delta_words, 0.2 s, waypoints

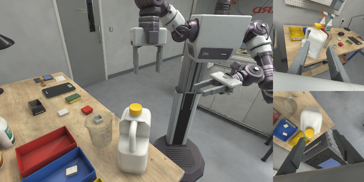R 43 167 446, 3 99 -12, 96 1 28, 72. L 250 244 455, -95 21 -23, -24 -1 97, 44. Camera 552, 1 49 87, 100 -3 0

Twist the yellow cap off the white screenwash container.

R left 14 down 21 near 20 tipaway 3 cw 20 tipright 1 L left 33 down 31 near 12 ccw 2 tipright 1
